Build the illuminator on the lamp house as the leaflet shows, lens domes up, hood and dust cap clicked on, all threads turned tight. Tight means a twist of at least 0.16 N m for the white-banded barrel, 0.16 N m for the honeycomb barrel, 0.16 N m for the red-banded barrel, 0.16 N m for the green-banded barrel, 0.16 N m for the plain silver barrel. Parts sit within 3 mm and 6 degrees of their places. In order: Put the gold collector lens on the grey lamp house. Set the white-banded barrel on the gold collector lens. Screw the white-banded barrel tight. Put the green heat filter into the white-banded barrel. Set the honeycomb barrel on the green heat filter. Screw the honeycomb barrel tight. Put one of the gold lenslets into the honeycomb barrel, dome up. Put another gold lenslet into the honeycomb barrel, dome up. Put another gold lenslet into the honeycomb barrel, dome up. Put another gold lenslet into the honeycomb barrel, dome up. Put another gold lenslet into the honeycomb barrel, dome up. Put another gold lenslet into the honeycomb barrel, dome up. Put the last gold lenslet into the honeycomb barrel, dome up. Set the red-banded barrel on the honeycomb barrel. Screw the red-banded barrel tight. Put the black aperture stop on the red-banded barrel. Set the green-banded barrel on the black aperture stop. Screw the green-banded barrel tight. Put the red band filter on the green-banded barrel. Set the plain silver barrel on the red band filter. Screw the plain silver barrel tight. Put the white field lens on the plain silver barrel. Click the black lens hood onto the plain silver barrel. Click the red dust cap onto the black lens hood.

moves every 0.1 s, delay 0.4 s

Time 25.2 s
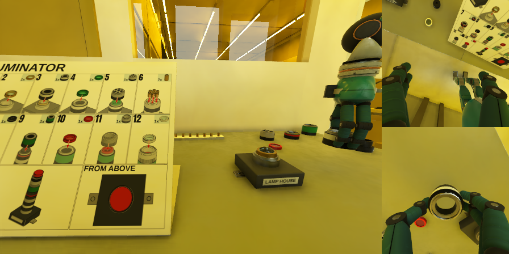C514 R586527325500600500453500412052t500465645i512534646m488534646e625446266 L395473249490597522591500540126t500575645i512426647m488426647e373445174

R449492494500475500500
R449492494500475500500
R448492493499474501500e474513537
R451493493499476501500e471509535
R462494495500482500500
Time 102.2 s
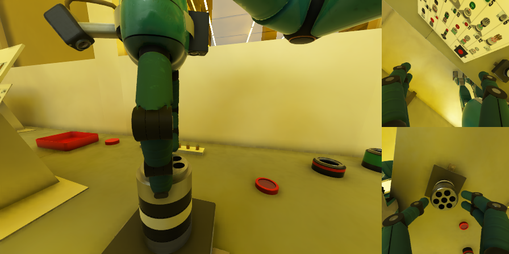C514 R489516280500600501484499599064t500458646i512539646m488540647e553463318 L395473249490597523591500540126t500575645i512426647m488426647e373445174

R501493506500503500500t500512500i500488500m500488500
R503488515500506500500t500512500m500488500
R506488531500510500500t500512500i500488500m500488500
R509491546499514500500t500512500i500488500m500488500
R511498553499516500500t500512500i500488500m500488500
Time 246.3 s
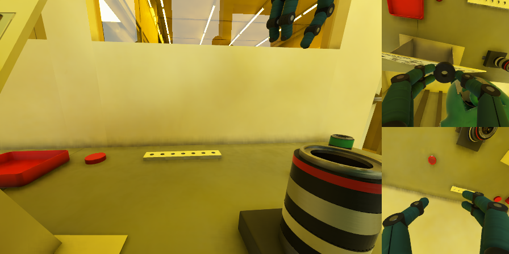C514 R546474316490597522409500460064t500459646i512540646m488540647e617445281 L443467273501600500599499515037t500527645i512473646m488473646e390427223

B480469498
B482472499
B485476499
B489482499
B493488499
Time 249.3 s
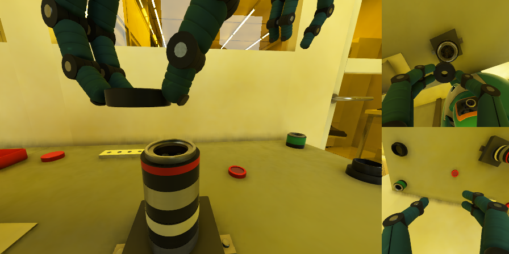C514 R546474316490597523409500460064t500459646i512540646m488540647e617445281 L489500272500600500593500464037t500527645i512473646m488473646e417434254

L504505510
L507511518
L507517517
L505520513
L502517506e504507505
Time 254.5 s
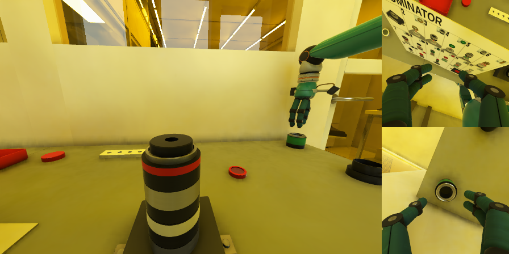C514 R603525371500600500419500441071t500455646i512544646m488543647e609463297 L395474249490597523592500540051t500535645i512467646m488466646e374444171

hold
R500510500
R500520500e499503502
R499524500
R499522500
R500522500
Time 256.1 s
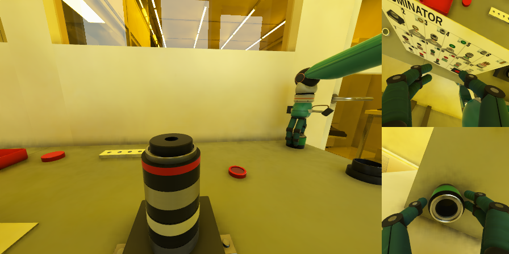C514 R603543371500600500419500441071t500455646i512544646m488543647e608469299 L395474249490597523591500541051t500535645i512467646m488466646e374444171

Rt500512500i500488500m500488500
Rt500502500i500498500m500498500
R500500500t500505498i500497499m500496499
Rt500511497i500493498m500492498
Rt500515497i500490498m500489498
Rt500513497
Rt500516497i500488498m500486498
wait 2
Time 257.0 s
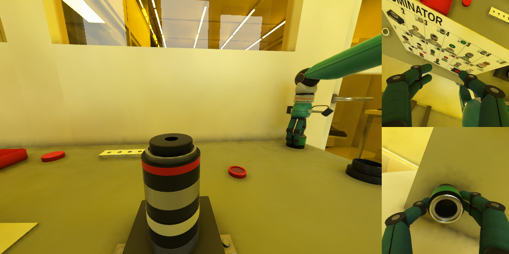C514 R603543371500600500419500441052t500465645i512534646m488535646e608469299 L395474249490597523591500541051t500535645i512467646m488466646e374444171

R498491499500499500500
R495483497500497500500
R482478489500491500500
R467477481500484500500
R460479477500482500500
R459482476500482500500
R458484476499481501500 L500500500
R458485477499481501500
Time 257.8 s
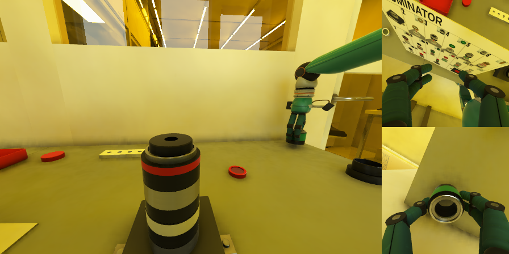C514 R599538369500600500423500436052t500465645i512534646m488535646e610465296 L395474249490597523591500541051t500535645i512467646m488466646e374444171

R458486476499482501500e498492499 Le500500501
R458487476499482500500e496492501
R457486476500481500500
R457487476500481501500
R457487476499482501500
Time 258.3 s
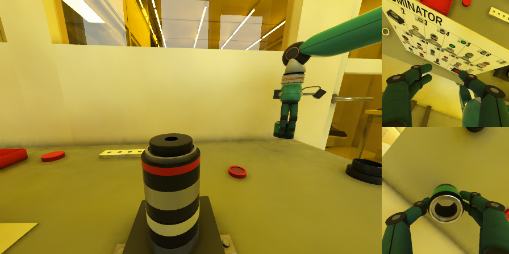C514 R574527354500600500454500411052t500465645i512534646m488535646e613458292 L395474249490597523591500541051t500535645i512467646m488466646e374444171

R458487475499482500500
R457487475500481500500
R458488476500482500500
R458488476499482500500e480499516
R457488476499481500500e477498517
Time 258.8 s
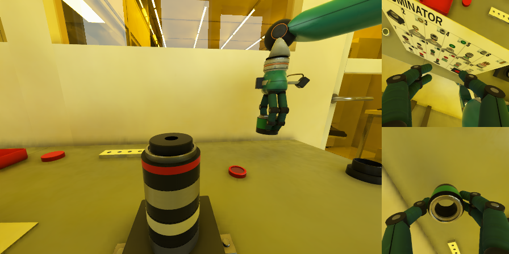C514 R553520342500600500485500401052t500465645i512534646m488535646e610457294 L395474249490597523591500541051t500535645i512467646m488466646e374444172

R457487476499481501500e472499518
R459489476499483500500e471498517
R468490482500487500500
R480494488500491500500
R490497494500495501500
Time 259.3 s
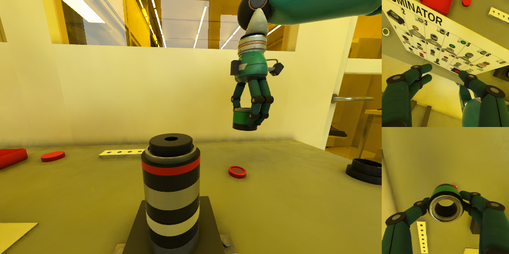C514 R527513327500600500524500403052t500465645i512534646m488535646e596457305 L395474249490597523591500541051t500535645i512467646m488466646e374444172

hold
hold
hold
hold
B498504495
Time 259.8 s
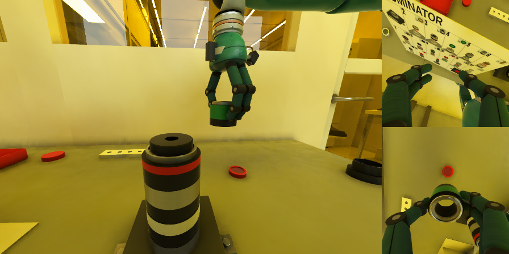C514 R514510320500600500542500409052t500465645i512534646m488535646e588456309 L395474249490597523591500541051t500535645i512467646m488466646e374444172

B494510486
B490517477
B486523469
B483528462
B481532457
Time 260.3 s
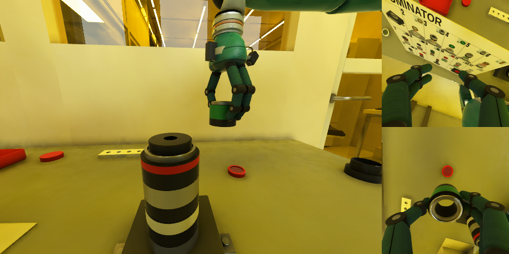C514 R514510320500600500542500409052t500465645i512534646m488535646e588456310 L395474249490597522591500541051t500535645i512467646m488466646e374444171

B481534455
B480534454
B481532456
B483529460
B485525465
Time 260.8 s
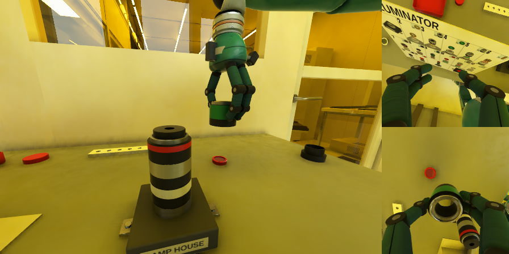C514 R514510320499600500542500409052t500465645i512534646m488535646e588456309 L395474249490597523591500541051t500535645i512467646m488466646e374444172

B488520472
B492514481
B496507491
hold
hold
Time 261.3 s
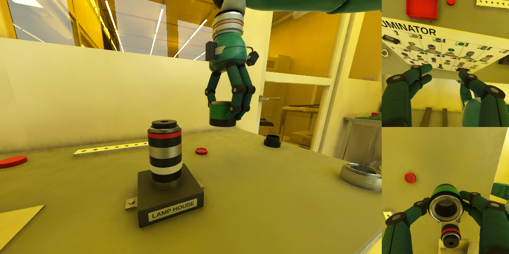C514 R514510320500600500542500409052t500465645i512534646m488535646e588456309 L395474249490597523591500541051t500535645i512467646m488466646e374444172

hold
hold
hold
hold
hold
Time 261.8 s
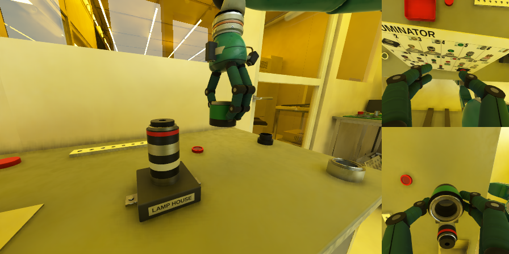C514 R514510320500600500542500409052t500465645i512534646m488535646e588456309 L395474249490597523591500541051t500535645i512467646m488466646e374444171

R497493498500497500500
R492486495500494500500
R481482489500490500500
R471482483500486500500
R465484479500485500500
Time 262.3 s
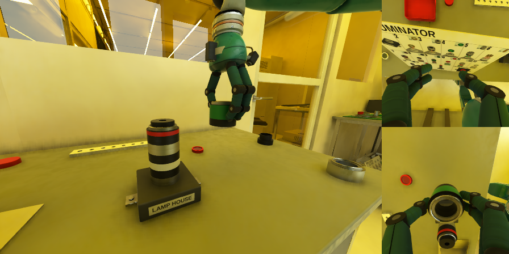C514 R514510320500600500542500409052t500465645i512534646m488535646e588456309 L395474249490597523591500541051t500535645i512467646m488466646e374444171

R463486478500485500500
R464489478500484500500e461491506
R464490478500484500500
R463491477500485500500
R464492478500485500500
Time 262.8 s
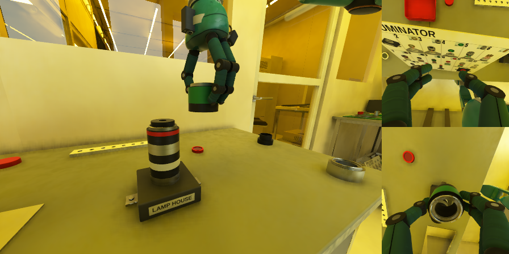C514 R499500310500600500564500423052t500465645i512534646m488535646e572453314 L395474249490597523591500541051t500535645i512467646m488466646e374444172

R473494484500488500500
R483496490500493500500
R492498495
R497499498500499501500
hold
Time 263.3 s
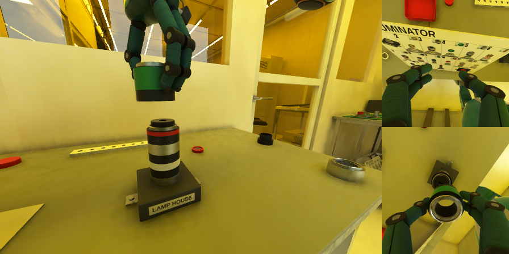C514 R480496299500600500583500444052t500465645i512534646m488535646e551450315 L395474249490597523591500541051t500535645i512467646m488466646e374444172

hold
hold
R505503508
R510507516
R511510517
R509513515
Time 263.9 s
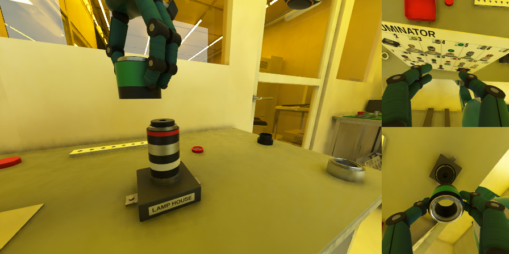C514 R477495297500600500585500447052t500465645i512534646m488535646e549450315 L395474249490597523591500541051t500535645i512467646m488466646e374444171

R506517510e510507502
R504519506e505506501
R502515503
R501510501
R500507500
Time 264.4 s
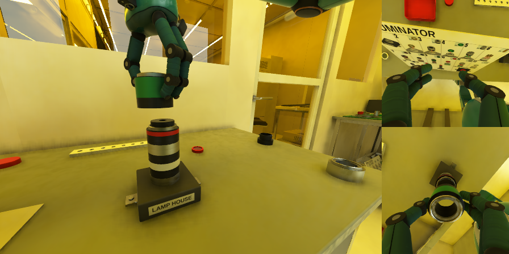C514 R482501305500600500585500447052t500465645i512534646m488535646e555454316 L395474249490597523591500541051t500535645i512467646m488466646e374444172

R500504500
hold
R499501499
hold
hold
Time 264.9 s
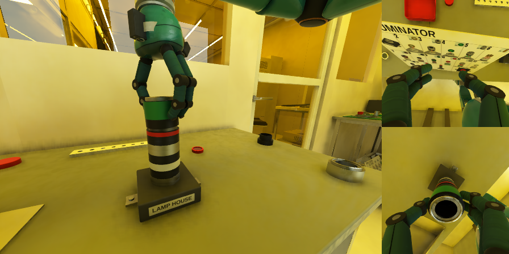C514 R483508306500600500585500447052t500466645i512535646m488535647e556457316 L395474249490597523591500541051t500535645i512467646m488466646e374444171

R499501499500523500500t500517496i500487498m500484497
R499501499500546500500i500486498
R499501499500554500500e499493499
R498501499500554500500
R498501499500554500500e499492498
R498501499500555501500
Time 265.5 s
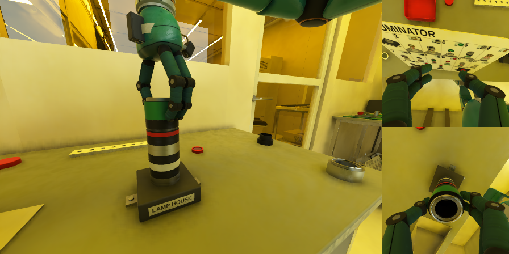C514 R483508306500600501569501428052t500466645i512534646m488535647e556457316 L395474249490597523591500541051t500535645i512467646m488466646e374444171

R498501499500555501500
R497501500500554500500e499492498
R497501500500555500500
R497501500501555500500
R498501501500554501500e500492498
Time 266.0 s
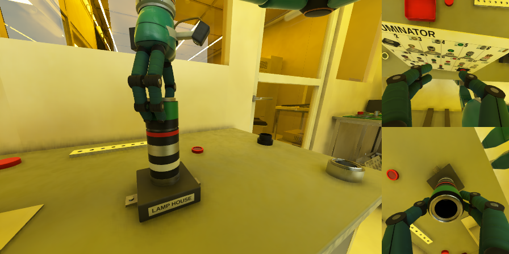C514 R483508306500600500465500406052t500465645i512534646m488534646e557453316 L395474249490597523591500541051t500535645i512467646m488466646e374444171

R498500501500555501500
R498500501501555500500
R498501501501555500500e499491497
R498501501500554501500t500519496i500489498m500487497
R499500501500555501500
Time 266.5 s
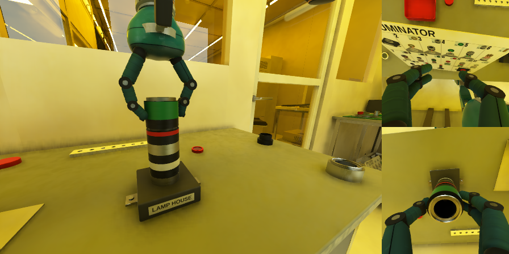C514 R483508306500600500404500472052t500464645i512533646m488534646e557448315 L395474249490597523591500541051t500535645i512467646m488466646e374444172

R499500501501555500500e500489496
R499500501501554500500
R499500501501554500500
R499500501500555501500e500490496
R499500501501554501500
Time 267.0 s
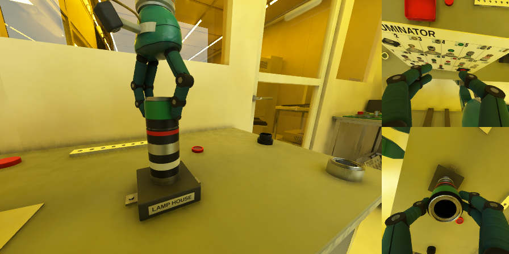C514 R483508306500600500427500569052t500464645i512533646m488534646e557445313 L395474249490597523591500541051t500535645i512467646m488466646e374444172

R499500501501554500500
R499500501501554500500e497489495
R499500501501550500500
R499500500500531500500
R499500500500511500500
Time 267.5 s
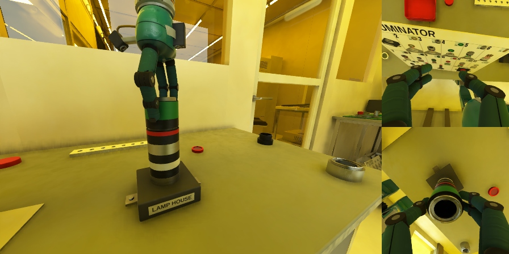C514 R483508306500600500532500595052t500464645i512533646m488534646e556438311 L395474249490597523591500541051t500535645i512467646m488466646e374444172

hold
hold
Rt500514498i500491499m500489498
Rt500505500i500497500m500496500
R500501501500497500500t500499500i500501500m500501500
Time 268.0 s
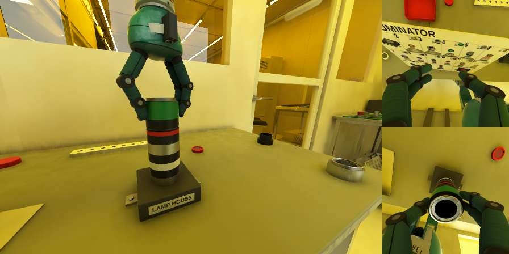C514 R483508306500600499573500569052t500465645i512534646m488534646e556436309 L395474249490597523591500541051t500535645i512467646m488466646e374444172

R500501502500491500500t500498500i500502500m500502500
R500502501500474500500t500497500i500503500m500503500
R500501500500457500500t500498500m500503500e501507503
R501500500500450500500t500498500
R501500500500449500500m500501500
R501502500500449499500
R500500500500449499500e499507503
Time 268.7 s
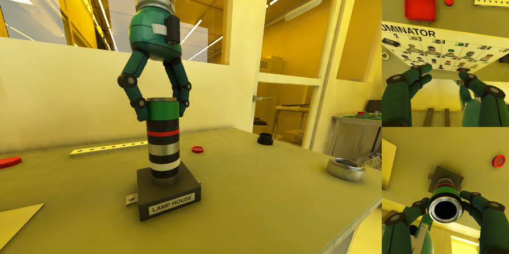C514 R483508306500600500558500582057t500462646i512536647m488537647e556437310 L395474249490597523591500541051t500535645i512467646m488466646e374444172

R499500500499449500500
R499499500499449500500
R500500500500449500500e501505502
R500501500500449500500
R500500500500450500500
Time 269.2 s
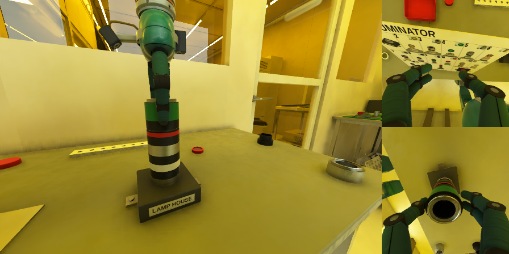C514 R483509306500600500456500590061t500460646i512537647m488539647e557443313 L395474249490597523591500541051t500535645i512467646m488466646e374444171

R500500500500449500500
R500500500500449499500e499506502
R500500500499449499500i500501500
R500500500499449500500
R500501500500449500500e500506502
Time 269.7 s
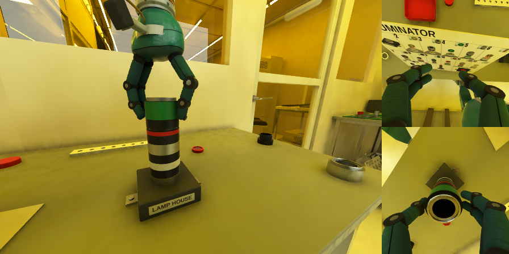C514 R483508306500600500401500515061t500460646i512537647m488539647e557448314 L395474249490597523591500541051t500535645i512467646m488466646e374444172

R500500500500449500500
R500499500500449500500
R500500500500449500500
R500501500500449500500e499505501
R500500500499449499500
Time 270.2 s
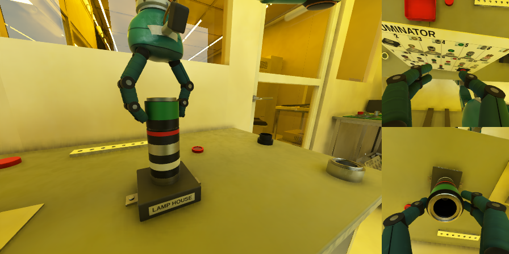C514 R483508306500600500433500426061t500460646i512538647m488539647e557451315 L395474249490597523591500541051t500535645i512467646m488466646e374444172

R500500500499449500500
R500501500500449500500e500506501
R500500500500449500500
R500500499500449500500
R500501499500452500500
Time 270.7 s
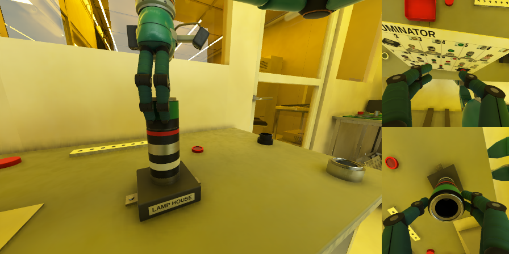C514 R483508306500600500524500403062t500460646i512538647m488539647e556455316 L395474249490597523591500541051t500535645i512467646m488466646e374444172

R500500500500470500500
R500500501500490500500
R500500500
hold
R500500500t500504500i500496500m500496500
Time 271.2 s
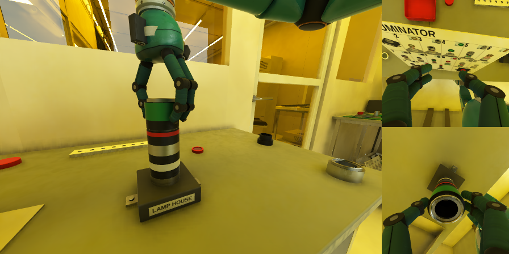C514 R483509306500600500589500455062t500460646i512538647m488539647e556459317 L395474249490597523591500541051t500535645i512467646m488466646e374444171

Rt500505500i500495500m500495500
Rt500505500i500495500m500495500
R500500500500501500500t500505500i500500499m500501500
R500500500500502500500t500503499i500497499m500498499e501497500
R499500500500504500500t500510498i500492499m500492499e500497500
R500500500500508500500t500516496i500486498m500486498e499496499
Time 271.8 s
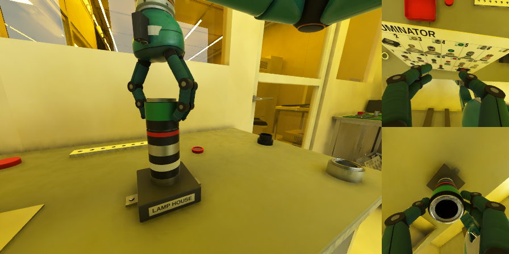C514 R483508306500600500593500463056t500463646i512536647m488536647e556459317 L395474249490597523591500541051t500535645i512467646m488466646e374444171

R500499500500525500500t500517496i500485498m500485498
R500499500500542500500t500518496i500485497m500484497
R499499500500550500500
R499499500501551500500e501493499
R499499500501551500500
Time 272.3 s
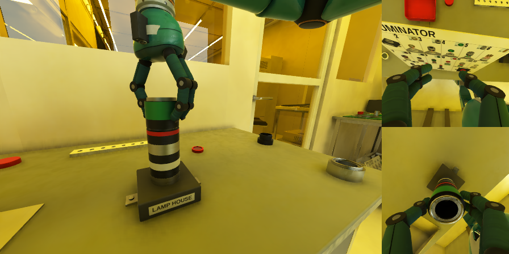C514 R483509306500600500583500445052t500465645i512534646m488535646e556457317 L395474249490597523591500541051t500535645i512467646m488466646e374444171

R499499500501551501500
R499499500501551501500e502492498
R498499500500551500500
R498499500500551500500e499492498
R498499501501551500500
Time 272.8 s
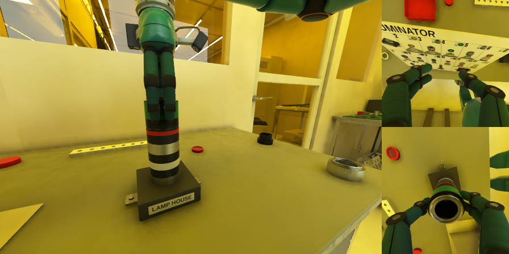C514 R483508306500600500502500400052t500465645i512534646m488535646e557454316 L395474249490597523591500541051t500535645i512467646m488466646e374444172

R498499501501551501500e500490497
R498499501501551501500
R498499501501551500500
R498499501501552500500
R498499502501551500500e500490497
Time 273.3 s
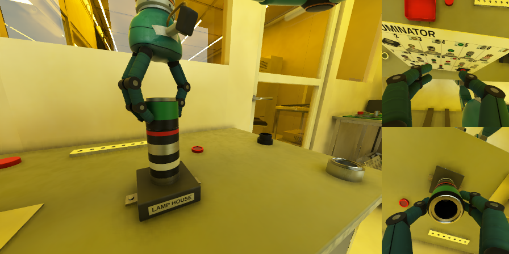C514 R483508306500600500418500442052t500465645i512534646m488534646e557450315 L395474249490597523591500541051t500535645i512467646m488466646e374444172

R498499502501551501500
R499499502501551501500
R499499502500551500500i500488498m500487498e500491497
R499499502500551500500
R499498502501551500500
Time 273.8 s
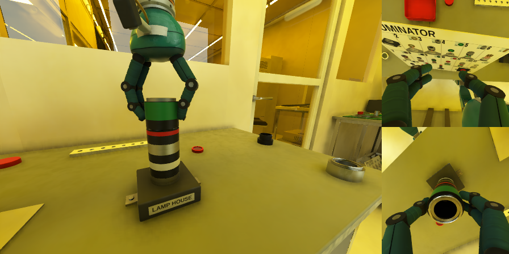C514 R483508306500600500406500535052t500464646i512533646m488534646e557446314 L395474249490597523591500541051t500535645i512467646m488466646e374444172

R499498502501551500500e500490496
R499499502501551501500
R499499502501551501500
R500498502501551500500e500488495
R500498502501551500500
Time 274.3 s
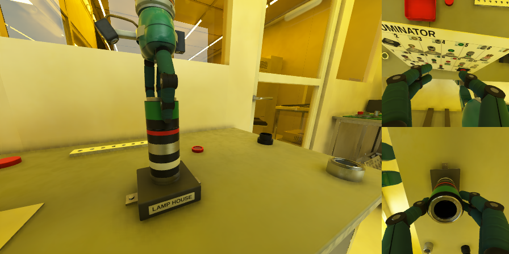C514 R483508306501600499467501595052t500464646i512533646m488534646e556443313 L395474249490597523591500541051t500535645i512467646m488466646e374444172

R499498501501548500500
R500498501500530500500
hold
hold
R499498501501500500500
